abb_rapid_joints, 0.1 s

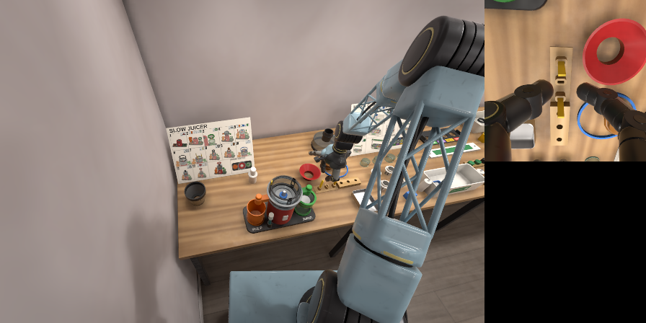R joints 26 45 9 109 -11 25 -21, 663 -204 135, 5 1 -100, 98 19 5, 26, tips 0 -26 176, 30 125 157, 0 23 178, -30 125 157. Torso joints 597. Base. Camera 19 202 984, 65 0 -76, -1 -100 0
MoveAbsJ [26.4,44.5,8.8,109.2,-11.0,24.5,-21.4], vmax, fine, tool0;
g_MoveTo 26.0;
Set_thumb [0.0,-25.9,175.7];
Set_index [30.3,124.6,156.7];
Set_middle [0.0,23.5,178.0];
Set_ring [-30.3,124.7,156.9];
Set_torso [596.7];
Set_base [0.0,0.0,0.0];

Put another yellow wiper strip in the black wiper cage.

MoveAbsJ [26.0,44.9,8.4,109.5,-11.2,23.3,-21.0], vmax, fine, tool0;
g_MoveTo 26.6;
Set_thumb [0.0,-25.9,175.6];
Set_index [30.3,124.5,156.9];
Set_middle [0.0,24.2,177.9];
Set_ring [-30.3,123.8,157.3];
Set_base [0.2,0.0,0.0];
